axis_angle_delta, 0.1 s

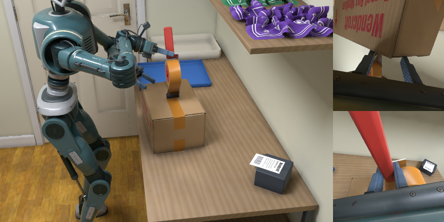R 473 -165 1170, 94 -8 -34, 4 -94 35, 22. L 381 -70 987, 72 -64 -26, 66 75 -1, 56. Base. Camera 260 -1674 1828, 11 84 -53, 99 -14 -1

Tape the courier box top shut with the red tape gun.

right position: 0.0 4.4 -0.7; rotation: -0.80 0.59 0.00 1.6; gripper: 0.0
left position: 0.2 0.1 -1.7; rotation: 0.53 0.85 0.02 3.1; gripper: 5.6
base: 0.0 0.0 0.0
